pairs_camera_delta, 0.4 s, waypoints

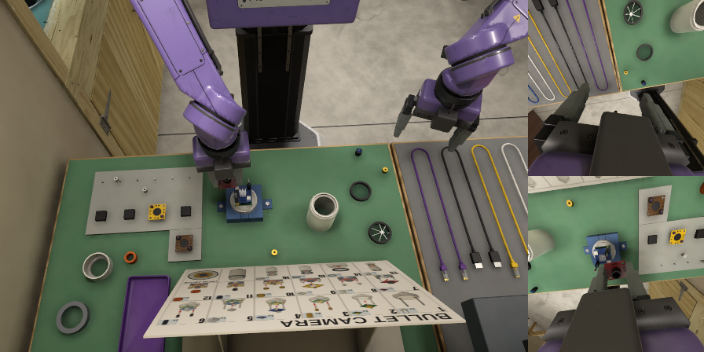R -74 3 756, 0 47 88, -99 11 -6, 35. L 315 -79 743, 0 47 88, -94 -29 16, 94. Base. Camera 796, 0 -46 -89

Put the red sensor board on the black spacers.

R: position x=+29 y=+8 z=+2 rotation rx=+0.0 ry=+1.4 rz=+2.7 grip=-3 | L: position x=+0 y=+1 z=+0 | base forward=+0 left=+0 turn_left=+0.0
